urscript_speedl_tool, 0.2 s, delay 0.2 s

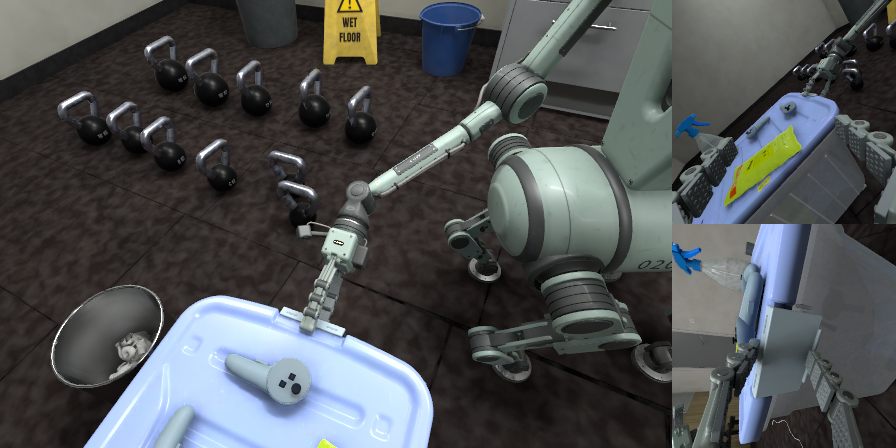R -72 576 270, -36 30 -88, 11 96 28, 61. L 169 410 -34, -75 16 65, 64 43 63, 116. Camera 967, -5 76 65, 100 6 0

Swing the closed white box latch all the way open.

speedl(in_tool([-0.001, -0.016, -0.006, -0.01, 0.03, 0.00]), a=5) # right
rq_move(98) # right
speedl(in_tool([0.000, 0.000, 0.000, 0.00, 0.00, 0.00]), a=5) # left
rq_move(0) # left
